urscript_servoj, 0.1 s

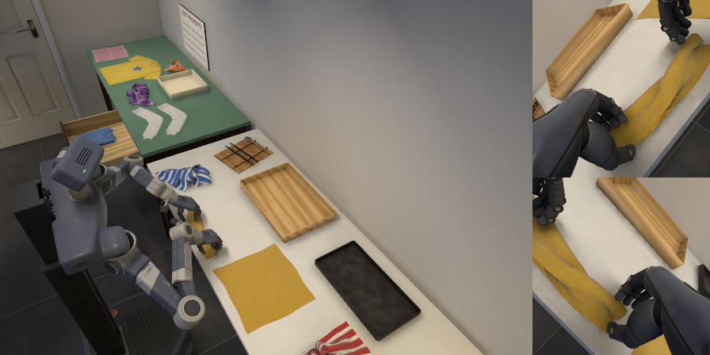R joints 57 66 -92 127 39 -80 54, 413 -130 848, 0 0 -100, 97 25 0, 34, tips 15 22 124, 21 71 126, 4 71 125, -13 72 122, -28 74 109. L joints 43 65 -91 124 37 -83 57, 406 69 847, 0 0 -100, -94 34 0, 34, tips 15 -22 124, 21 -71 126, 4 -71 125, -13 -72 122, -28 -73 109. Torso joints 485. Base. Camera 109 -1141 2159, 38 65 -66, 86 -50 0
servoj([0.9879, 1.1589, -1.6137, 2.2158, 0.6854, -1.3949, 0.9399]) # right
rq_move(165) # right
set_thumb([0.015, 0.022, 0.124]) # right
set_index([0.021, 0.071, 0.126]) # right
set_middle([0.004, 0.071, 0.125]) # right
set_ring([-0.013, 0.072, 0.122]) # right
set_little([-0.028, 0.074, 0.109]) # right
servoj([0.7534, 1.1403, -1.5862, 2.1719, 0.6512, -1.4480, 0.9985]) # left
rq_move(165) # left
set_thumb([0.015, -0.022, 0.124]) # left
set_index([0.021, -0.071, 0.126]) # left
set_middle([0.004, -0.071, 0.125]) # left
set_ring([-0.013, -0.072, 0.122]) # left
set_little([-0.028, -0.073, 0.109]) # left
set_torso([0.485])
set_base([0.000, 0.000, 0.0000])

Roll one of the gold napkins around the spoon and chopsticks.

servoj([0.9827, 1.1576, -1.6048, 2.2191, 0.6889, -1.3979, 0.9448]) # right
rq_move(159) # right
set_index([0.021, 0.072, 0.126]) # right
set_middle([0.004, 0.072, 0.125]) # right
set_little([-0.028, 0.075, 0.109]) # right
servoj([0.7749, 1.1453, -1.5792, 2.1781, 0.6661, -1.4434, 0.9822]) # left
set_index([0.022, -0.071, 0.126]) # left
set_ring([-0.012, -0.072, 0.122]) # left
set_base([0.000, 0.000, -0.0001])
